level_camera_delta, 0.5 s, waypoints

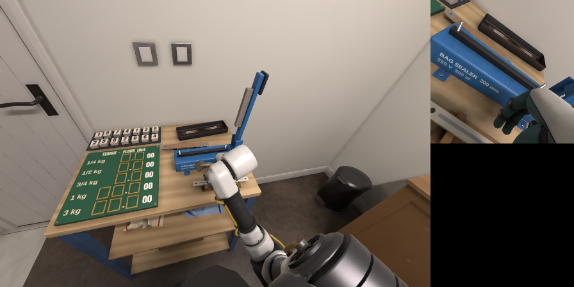R 48 498 377, 0 100 1, -15 -1 99, 28, tips 15 25 125, 23 68 125, 6 68 125, -10 40 66, -21 39 60. Base. Head -35 37. Camera 555, 4 67 75, 100 -5 0

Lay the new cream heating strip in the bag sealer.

R500503497499500500501t500500500i500500500r500501500l500500500 B500500500
